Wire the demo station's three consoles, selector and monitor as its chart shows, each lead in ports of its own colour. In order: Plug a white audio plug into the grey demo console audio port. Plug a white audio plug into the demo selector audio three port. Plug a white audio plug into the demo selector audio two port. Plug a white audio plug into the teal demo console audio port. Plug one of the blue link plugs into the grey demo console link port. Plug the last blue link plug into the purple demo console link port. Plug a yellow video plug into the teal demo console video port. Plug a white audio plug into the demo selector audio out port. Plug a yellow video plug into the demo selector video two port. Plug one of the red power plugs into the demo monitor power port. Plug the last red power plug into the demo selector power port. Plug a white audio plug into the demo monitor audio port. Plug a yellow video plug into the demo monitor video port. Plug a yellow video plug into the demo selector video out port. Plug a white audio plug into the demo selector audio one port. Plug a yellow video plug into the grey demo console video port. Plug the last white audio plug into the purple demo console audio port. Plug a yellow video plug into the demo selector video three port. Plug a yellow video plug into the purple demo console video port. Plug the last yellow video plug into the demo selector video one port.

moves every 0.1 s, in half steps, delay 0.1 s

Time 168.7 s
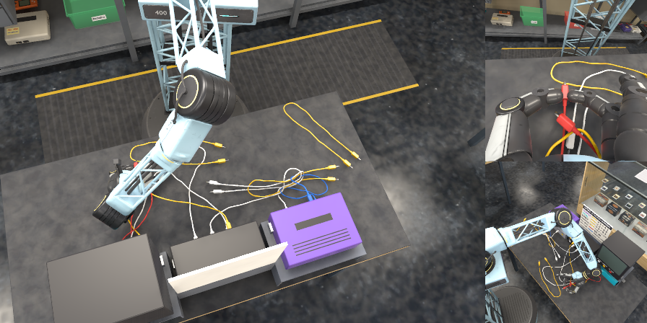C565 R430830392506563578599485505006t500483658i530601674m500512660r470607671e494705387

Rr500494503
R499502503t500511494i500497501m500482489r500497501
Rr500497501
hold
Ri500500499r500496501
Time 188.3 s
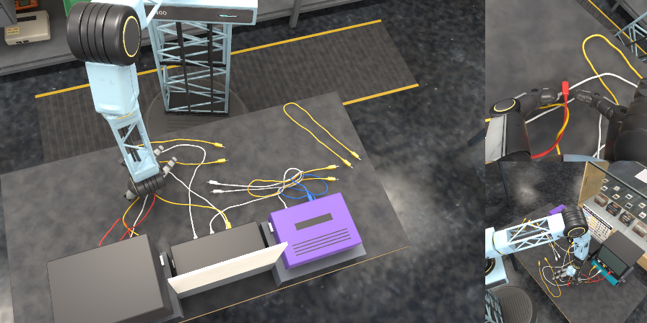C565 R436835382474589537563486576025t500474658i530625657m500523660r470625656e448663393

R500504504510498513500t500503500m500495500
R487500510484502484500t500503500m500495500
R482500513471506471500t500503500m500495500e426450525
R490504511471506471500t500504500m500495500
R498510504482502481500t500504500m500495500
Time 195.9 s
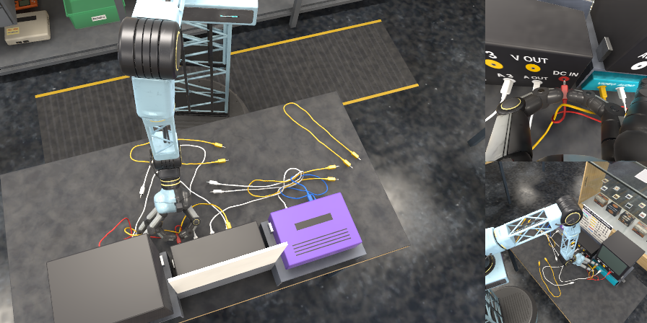C565 R470825328510563423405484474005t500483659i530626656m500511661r470626655e468666390

R504506495
R502504496
R503498494
hold
hold
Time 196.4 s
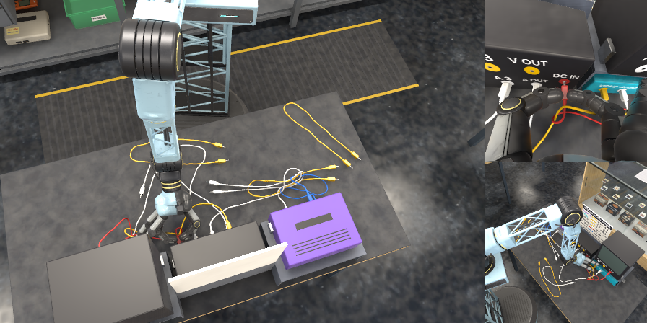C565 R471826326510563423405484475005t500483659i530626656m500511661r470626655e468666390

hold
R501500495t500507496i500497502m500491495r500498502
R503500494t500512493i500494505m500483490r500496504
Rt500518489i500493506m500475483r500494506
Rt500522486i500492506m500469476r500493506
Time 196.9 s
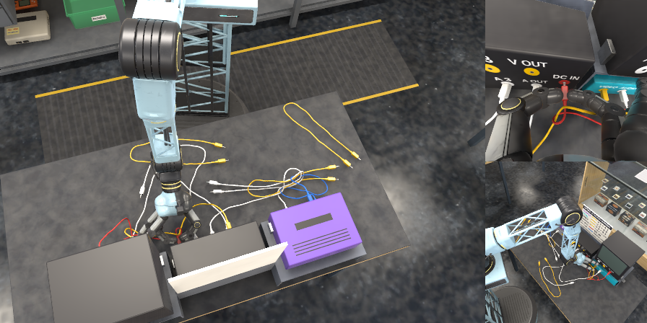C565 R471826326510563423405484474005t500483659i530622659m500511661r470624658e468666390

Rt500524484i500492506m500466473r500492506
Rt500524483i500492506m500465471r500492506
Ri500492505r500492506
Ri500492505r500492505
Ri500492505r500492505
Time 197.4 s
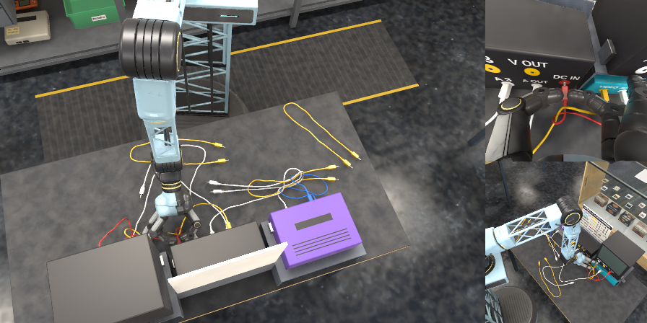C565 R471826326510563423405484475005t500483659i530612667m500512661r470612666e468666390

Ri500492505r500492505
Ri500492505r500492505
Ri500492505r500492505
Ri500492505r500492504
hold
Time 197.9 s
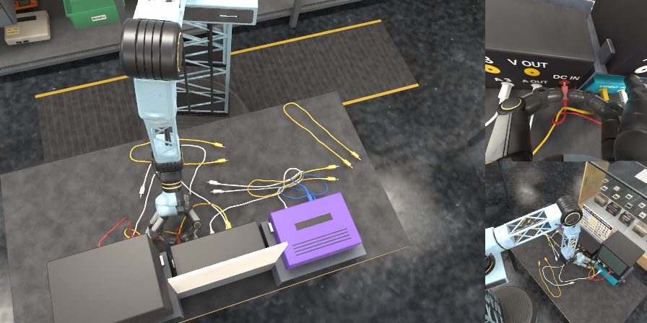C565 R471826326509563423404484475005t500483659i530609669m500511662r470601674e469666390

hold
Ri500514490r500517490
Ri500519485r500520488
Ri500518485r500520487
Ri500511489r500517487
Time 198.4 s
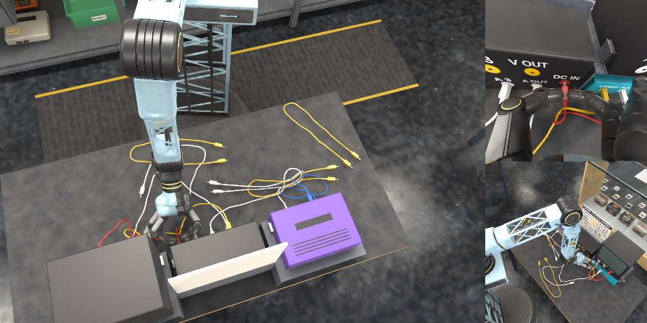C565 R471826326509563423405484475005t500483659i530622659m500512662r470612667e469666390

Ri500505495
Ri500504496
Ri500503497
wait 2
R504498491500504500500
R506496487
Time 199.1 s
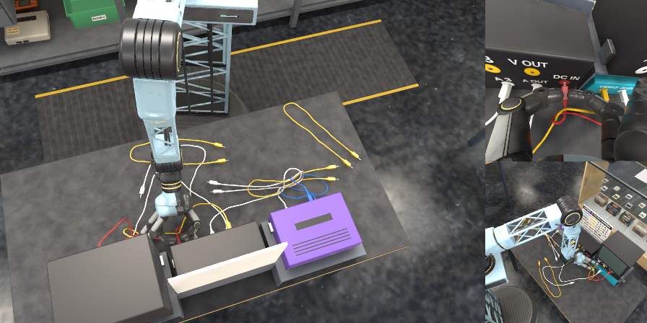C565 R471826326510563423405484475005t500483659i530624657m500512662r470626656e468666390

R509496483
R508498479498502501500
R509498476
R510500473497500499500
hold
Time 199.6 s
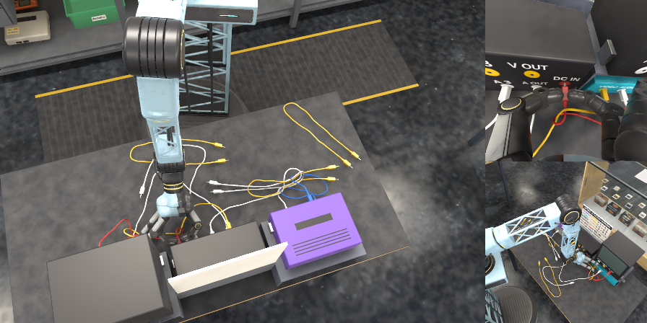C565 R471825325507564424404483477005t500484659i530624657m500512661r470626656e470666390

R507498480
R506496483
R506496483
R506498483
R506500483
R505500488
R503500494
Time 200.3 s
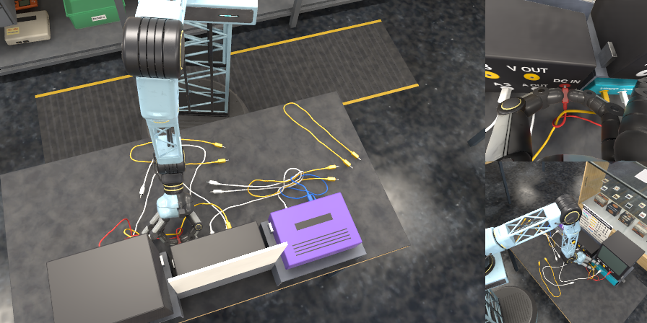C565 R472825325508564424404484477005t500484658i530624657m500512661r470626656e470666390

R501500497
R500500500
hold
hold
R502498499497502499500t500510495i500498501m500485491r500497502e512508497
R502496499t500518489i500495504m500473481r500494505e512508497
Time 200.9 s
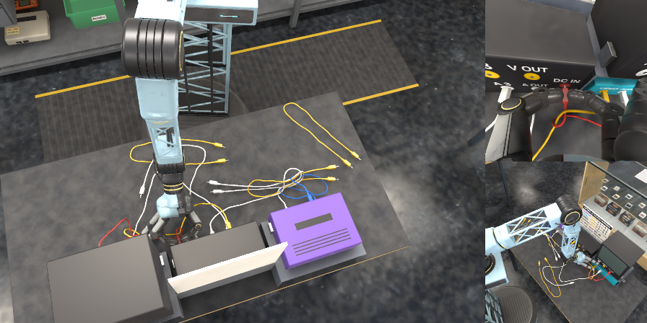C565 R472825325508564423404484477005t500484659i530624657m500512662r470626656e470666390

Rt500524483i500492507m500465471r500493506e503508498
Ri500493505r500492506
Ri500494504r500492506
Ri500494505r500492506
Ri500492505r500492505
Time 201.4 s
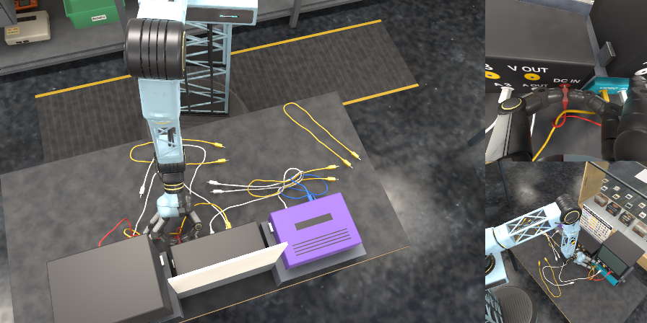C565 R472825325507563423404484478005t500484659i530615665m500511662r470616664e471666390

Ri500492505r500492505
Ri500492505r500492505
Ri500492505m500464470r500492505
Ri500492505r500492505
Rr500492504
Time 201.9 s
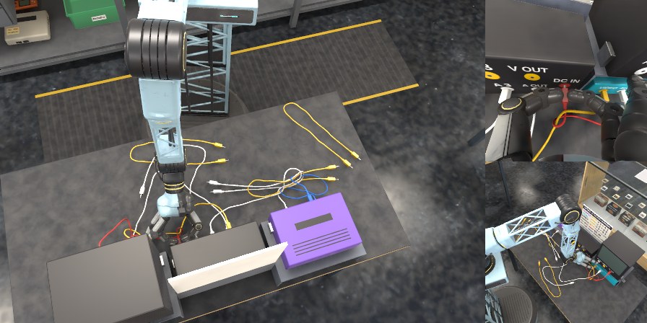C565 R472825325507563422404484478005t500484659i530612667m500511662r470604672e471666390

hold
hold
Rt500525483i500492505r500497501
Ri500513489r500516491
Ri500518485r500520488
R501498497t500525482i500518485r500520487
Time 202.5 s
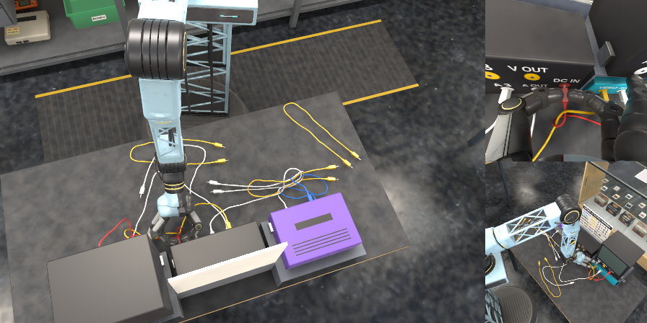C565 R472825325507563422404484479004t500484660i530612666m500511662r470598675e471666390

Ri500511490r500518486
Ri500501499
Ri500497503
Ri500497503
Ri500499501
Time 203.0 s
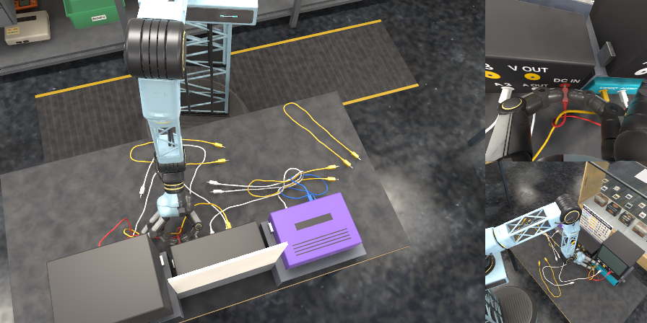C565 R472825325507563423404484478004t500484660i530627654m500512662r470624657e471666390

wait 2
R503498494
R503498489
R504500484
R507500480
R508502474
R509504472
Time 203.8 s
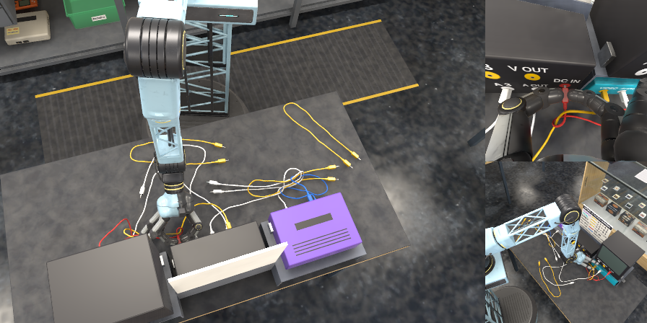C565 R472825325507563423404484478005t500484659i530625656m500512662r470625656e471666390

R509502472
R506500475
R506496478
R505496481
R505498481
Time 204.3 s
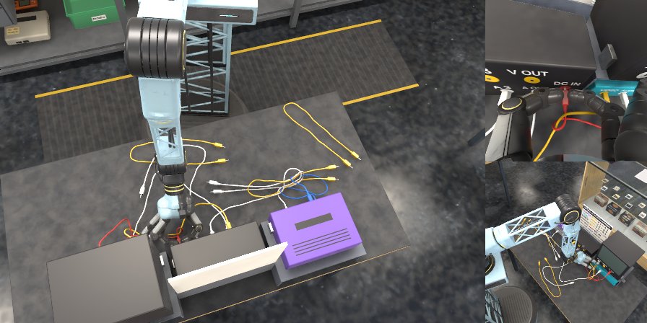C565 R472825324507564423404484478005t500484659i530625656m500512662r470625656e471666390

R505500481
R504500486
R501500495
R501500497
R500500500
R500500500
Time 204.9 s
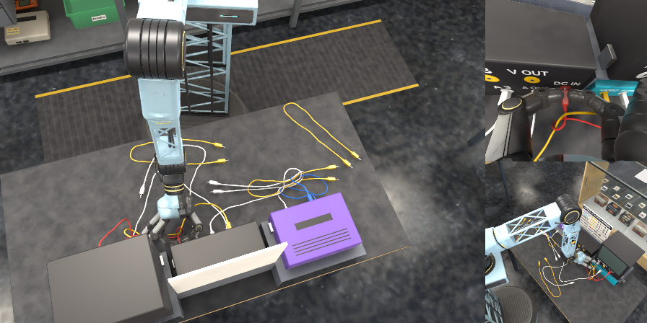C565 R472825324507563423404484478004t500484659i530625656m500512662r470625656e471666390

R500500500
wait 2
R500500500498502501500t500510494i500498502m500484490r500496504
R500498500497502499500t500518488i500494505m500472480r500494505
Rt500525482i500491508m500464469r500493506
Ri500492507r500492506
Ri500492506r500492506
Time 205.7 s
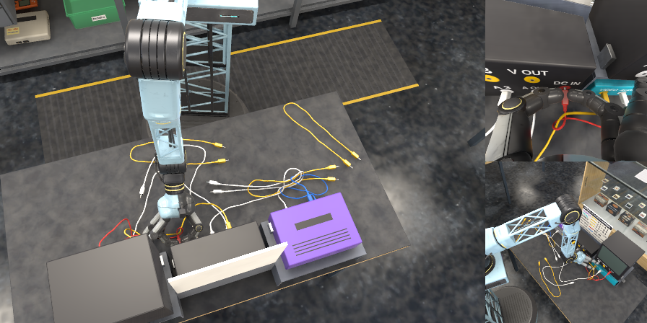C565 R472825324507562422404484478004t500484660i530621661m500511662r470620661e471666390

Ri500491507r500492506
Ri500490507r500492505
Rr500492505
Ri500492506m500463469r500492505
R501500497r500492505
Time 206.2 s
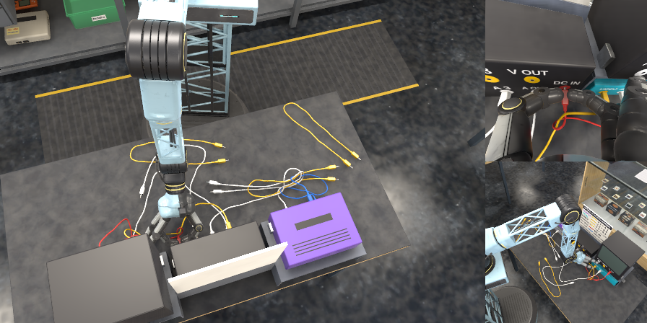C565 R472825324506562422403484480004t500484660i530615665m500511663r470609669e471666390

Rr500492505
Rr500492504
hold
hold
Ri500498502r500502499
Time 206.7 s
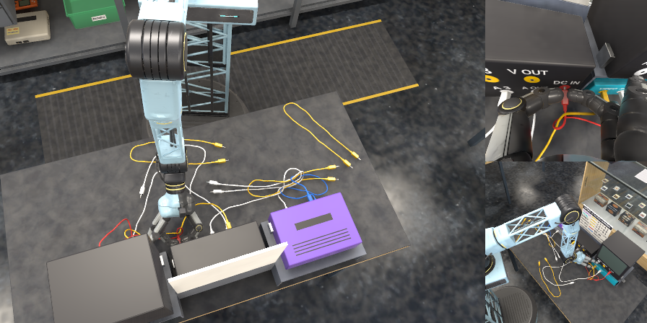C565 R472825324506562422403484480004t500484660i530614666m500511663r470597675e471666390

Ri500510491r500517490
Ri500515487r500520488
Rr500520487
Ri500512488r500516488
Ri500502498r500511491
Ri500497502
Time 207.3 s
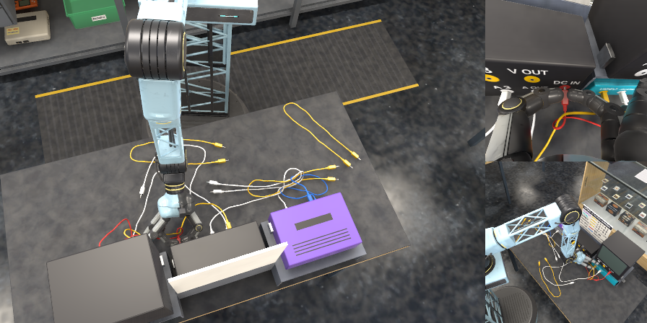C565 R472825324506562422404484479004t500484660i530626655m500511663r470620661e471666390

Ri500497503
hold
hold
R502498492
R503496489500498500500
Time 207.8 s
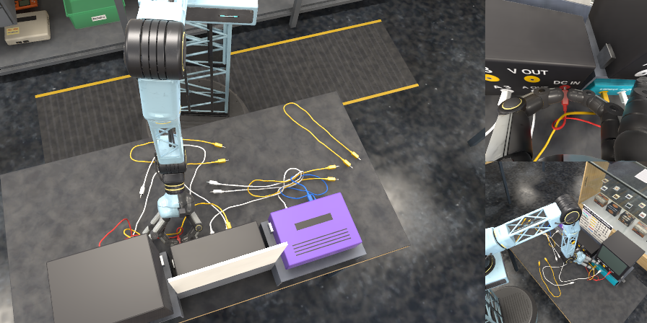C565 R472825324507562422404484479004t500484660i530622659m500511663r470625657e471666390

R504496484
R507498480
R508500474
R509502472
R509500472
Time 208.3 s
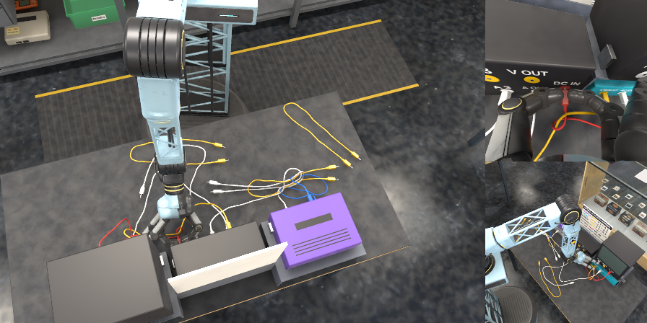C565 R472825324507563423404484478005t500484659i530623659m500512662r470625657e471666390

R508498474i500497502
R506496478i500493506
R506494478i500492507
R507496477i500493506
R506500478i500491507
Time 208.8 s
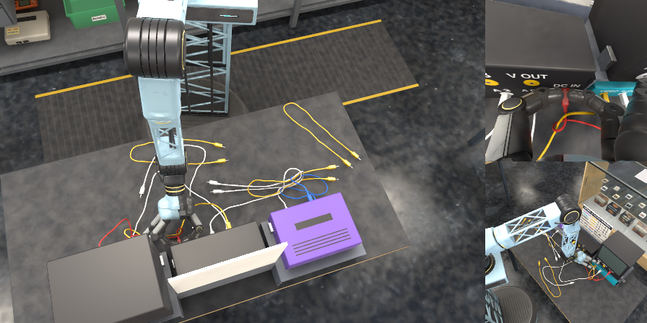C565 R472825323506563423404484479004t500484659i530623658m500512663r470625657e471666390

R504500486i500489509
R500500493
R501500497e499506498
R500500500e503508498
R500500500e499506498
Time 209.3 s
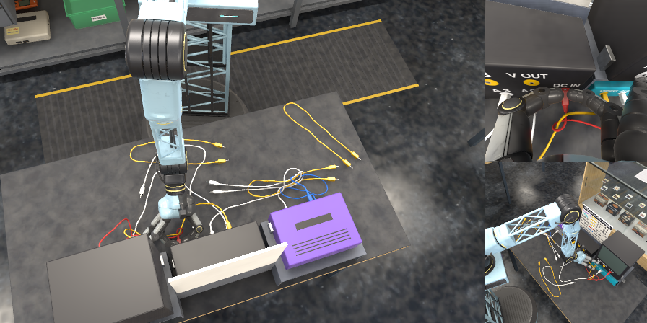C565 R472825323506562422403484480004t500484660i530621661m500511663r470625657e472666390

Re495506499
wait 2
Rt500507496i500502498m500481485r500499500
R498500501500496500500t500501498i500503497m500503496
Rt500498497i500503497m500507495r500501499
R499502503t500498497i500504496m500509496r500503497
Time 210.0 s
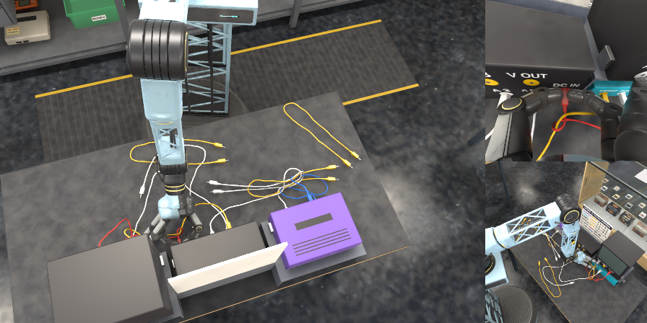C565 R472824323506562422403484480005t500483660i530621661m500511662r470622660e472666390

R497504511500494500500t500497497i500505496r500503497
R494506517498494501500t500498499i500505495m500502501r500504496
R491508524496494500500t500499501i500506494m500499502
R492510526495494499500i500502498r500505496
R490510527495496499500
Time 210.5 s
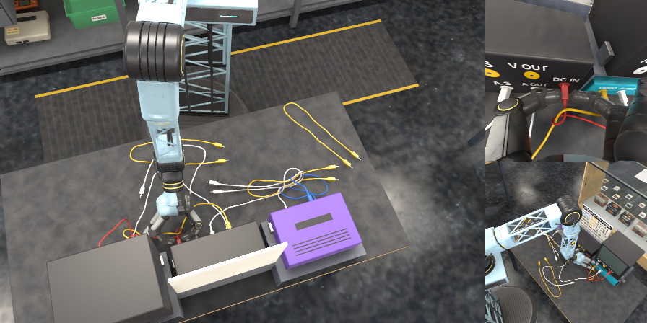C565 R471825326508560421404483477014t500481657i530625657m500518659r470621661e470668389

R490508522i500499501r500504496
R495504515497498499500r500501499
R498502508i500499501
hold
hold
